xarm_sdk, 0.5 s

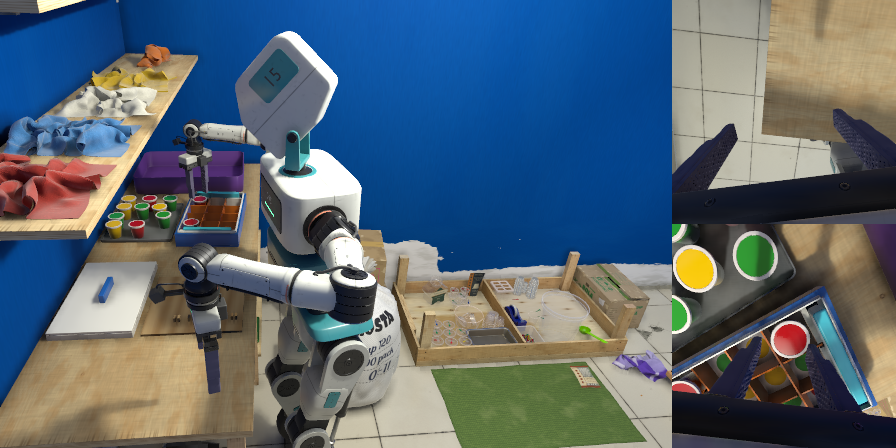R 255 -687 94, 0 0 -100, -82 -58 0, 59. L 379 350 162, 0 0 -100, 0 -100 0, 128. Base. Camera 462 1201 956, -35 -81 -47, -93 37 5
right.set_servo_cartesian([255.4, -687.4, 94.4, -179.8, 0.1, -54.6])
right.set_gripper_position(393)
left.set_servo_cartesian([379.3, 349.5, 162.2, 180.0, -0.1, 0.1])
left.set_gripper_position(850)
base.move(0.0, 0.0, 0.0)

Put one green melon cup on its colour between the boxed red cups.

right.set_servo_cartesian([347.3, -632.5, 107.9, -179.9, 0.0, -48.5])
right.set_gripper_position(459)
left.set_servo_cartesian([379.7, 349.6, 161.8, 180.0, 0.0, 0.1])
